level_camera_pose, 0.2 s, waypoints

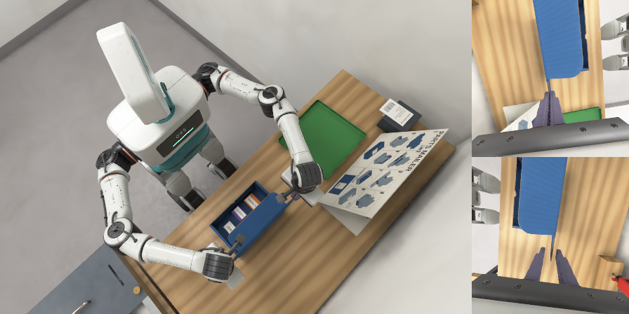R -111 1012 10, -2 100 3, 69 3 -73, 28. L 124 1011 233, -2 100 2, -69 -3 73, 2. Base. Camera 1212, -8 93 35, 100 8 0
R472753252498600503569503427028 L531753308498600502431497573002 B500500500

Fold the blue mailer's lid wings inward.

R472753252498600503569503427025 L531753308498600502431497573005
